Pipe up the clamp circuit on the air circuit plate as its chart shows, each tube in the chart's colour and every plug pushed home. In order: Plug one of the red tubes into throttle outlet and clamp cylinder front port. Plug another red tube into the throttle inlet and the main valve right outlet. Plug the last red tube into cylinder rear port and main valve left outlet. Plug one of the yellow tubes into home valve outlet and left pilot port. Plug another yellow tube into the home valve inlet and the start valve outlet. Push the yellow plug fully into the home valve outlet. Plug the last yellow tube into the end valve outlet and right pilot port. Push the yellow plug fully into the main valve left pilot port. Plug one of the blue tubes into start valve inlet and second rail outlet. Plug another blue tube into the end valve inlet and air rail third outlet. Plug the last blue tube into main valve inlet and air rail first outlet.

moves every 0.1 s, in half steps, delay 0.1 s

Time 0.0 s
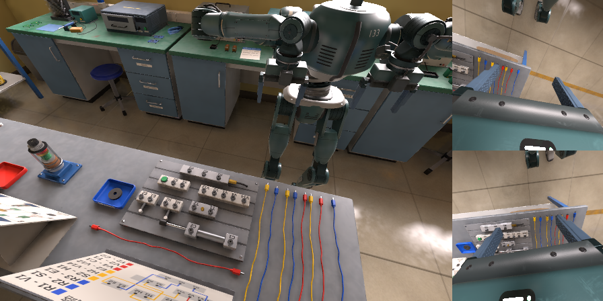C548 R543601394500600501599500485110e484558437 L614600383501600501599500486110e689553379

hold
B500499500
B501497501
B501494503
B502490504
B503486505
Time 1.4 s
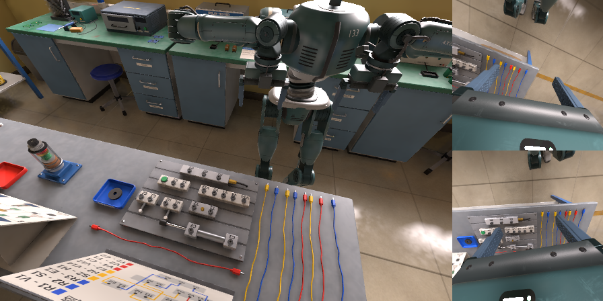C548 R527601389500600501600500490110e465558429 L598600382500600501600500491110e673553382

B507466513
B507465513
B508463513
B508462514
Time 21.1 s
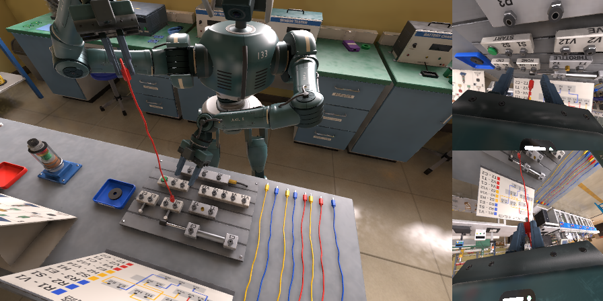C548 R449558353529576442590500544013e388572402 L465657355460577450578500438056e558590370

hold
hold
hold
hold
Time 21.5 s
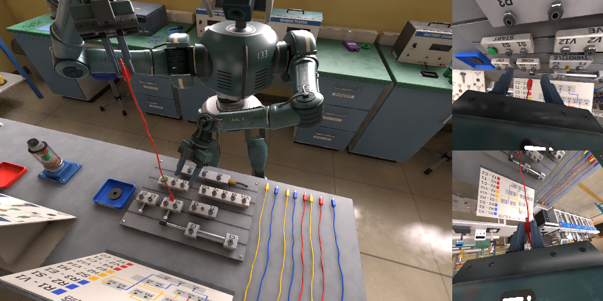C548 R449558353529576442590500544013e388572402 L465657355460577450578500438056e558590370

hold
hold
hold
hold
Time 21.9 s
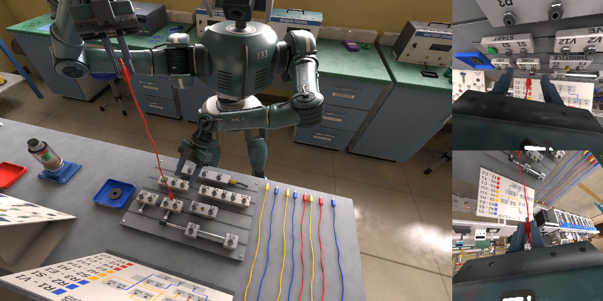C548 R449558353529576442590500544013e388572402 L465657355460577450578500438056e558590370

hold
hold
hold
hold
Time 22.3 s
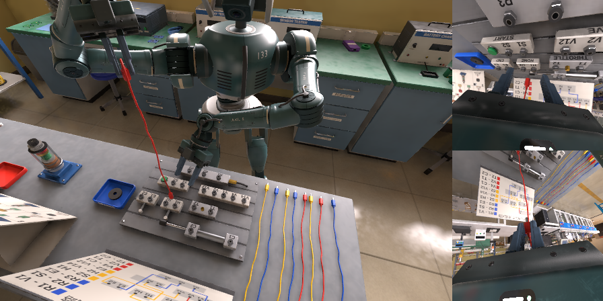C548 R449558353529576442590500544013e388572402 L465657355460577450578500438056e558590370

hold
hold
hold
hold
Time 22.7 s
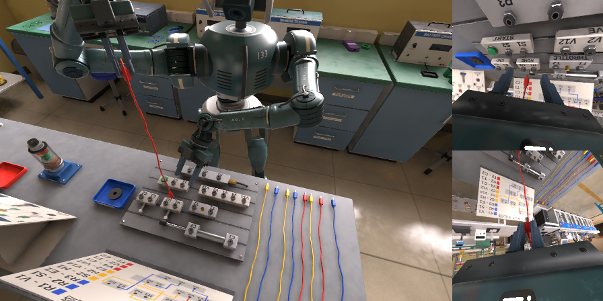C548 R449558353529576442590500544013e388572402 L465657355460577450578500438056e558590370

hold
hold
hold
hold
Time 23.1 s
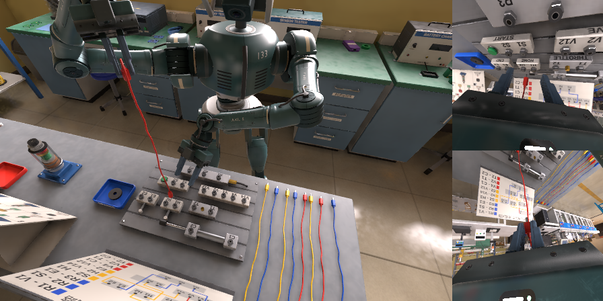C548 R449558353529576442590500544013e388572402 L465657355460577450578500438056e558590370

hold
hold
hold
hold
